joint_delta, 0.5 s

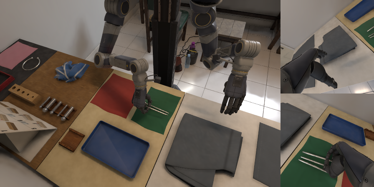R joints 16 37 -74 101 16 -88 82, 425 49 36, -14 33 -93, 96 -18 -21, 0, tips 18 36 107, 20 52 108, 7 44 66, -10 42 59, -22 40 53. L joints 96 24 -49 124 45 -103 -20, 339 389 128, 0 0 -100, -100 0 0, 96, tips 15 12 123, 21 -106 124, 4 -106 125, -13 -107 122, -28 -104 102. Torso joints 563. Base. Camera 846 222 800, -53 -26 -81, -33 94 -9

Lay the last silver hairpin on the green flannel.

R497496495494499509493500t501503499i501497498m500501499r500500500l501501499 B500500500
